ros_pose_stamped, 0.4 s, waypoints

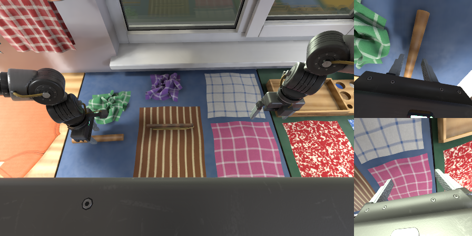R 430 -346 900, 0 0 -100, 0 -100 0, 110. L 384 331 823, 0 0 -100, -100 -6 0, 46. Base. Head 0 62. Camera 115 0 1475, 47 0 -88, 0 -100 0
right_pose: {position: {x: 0.4305, y: -0.3460, z: 0.8996}, orientation: {x: -1.000, y: 0.000, z: 0.000, w: 0.000}}
right_gripper: {position: 0.1100}
left_pose: {position: {x: 0.3837, y: 0.3306, z: 0.8232}, orientation: {x: 0.727, y: -0.687, z: -0.001, w: 0.001}}
left_gripper: {position: 0.0459}
base: {forward: 0.0000, left: 0.0000, turn_left: 0.000}
head: {pan: -0.001, tilt: 1.081}

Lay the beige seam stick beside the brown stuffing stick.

right_pose: {position: {x: 0.4304, y: -0.3459, z: 0.8997}, orientation: {x: -1.000, y: 0.000, z: 0.000, w: 0.000}}
left_pose: {position: {x: 0.3837, y: 0.3304, z: 0.7997}, orientation: {x: 0.727, y: -0.687, z: 0.000, w: 0.000}}
base: {forward: 0.0000, left: 0.0000, turn_left: 0.001}
head: {pan: -0.004, tilt: 1.082}
